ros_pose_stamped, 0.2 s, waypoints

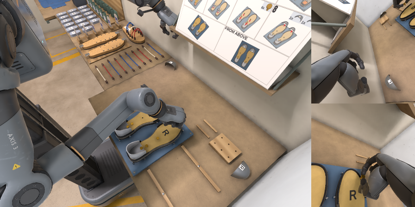R 408 -302 937, 0 0 -100, 89 -45 0, 1, tips 17 33 108, 25 57 109, 6 44 68, -13 42 60. L 653 78 1057, 21 5 -98, -37 93 -3, 12, tips 17 -26 107, 26 -66 109, 6 -44 75, -13 -40 66. Base. Camera 199 -577 1529, 27 54 -79, 86 -51 -6
right_pose: {position: {x: 0.4078, y: -0.3017, z: 0.9371}, orientation: {x: 0.852, y: 0.523, z: 0.000, w: 0.002}}
right_gripper: {position: 0.0007}
right_thumb: {thumb_x: 0.0166, thumb_y: 0.0334, thumb_z: 0.1076}
right_index: {index_x: 0.0248, index_y: 0.0570, index_z: 0.1092}
right_middle: {middle_x: 0.0056, middle_y: 0.0441, middle_z: 0.0676}
right_ring: {ring_x: -0.0134, ring_y: 0.0416, ring_z: 0.0596}
left_pose: {position: {x: 0.6530, y: 0.0784, z: 1.0570}, orientation: {x: -0.191, y: 0.976, z: 0.005, w: 0.108}}
left_gripper: {position: 0.0122}
left_thumb: {thumb_x: 0.0174, thumb_y: -0.0264, thumb_z: 0.1073}
left_index: {index_x: 0.0257, index_y: -0.0664, index_z: 0.1091}
left_middle: {middle_x: 0.0056, middle_y: -0.0438, middle_z: 0.0746}
left_ring: {ring_x: -0.0131, ring_y: -0.0404, ring_z: 0.0662}
base: {forward: 0.0000, left: 0.0000, turn_left: 0.000}

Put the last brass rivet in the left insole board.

right_pose: {position: {x: 0.3787, y: -0.2619, z: 0.9332}, orientation: {x: 0.852, y: 0.524, z: -0.001, w: 0.000}}
right_gripper: {position: 0.0000}
right_thumb: {thumb_x: 0.0175, thumb_y: 0.0363, thumb_z: 0.1065}
right_index: {index_x: 0.0249, index_y: 0.0548, index_z: 0.1078}
right_middle: {middle_x: 0.0056, middle_y: 0.0440, middle_z: 0.0680}
right_ring: {ring_x: -0.0134, ring_y: 0.0416, ring_z: 0.0595}
left_pose: {position: {x: 0.6529, y: 0.0784, z: 1.0568}, orientation: {x: -0.191, y: 0.976, z: 0.005, w: 0.108}}
left_gripper: {position: 0.0124}
left_thumb: {thumb_x: 0.0174, thumb_y: -0.0266, thumb_z: 0.1073}
left_index: {index_x: 0.0259, index_y: -0.0667, index_z: 0.1090}
left_middle: {middle_x: 0.0056, middle_y: -0.0438, middle_z: 0.0747}
left_ring: {ring_x: -0.0132, ring_y: -0.0404, ring_z: 0.0663}
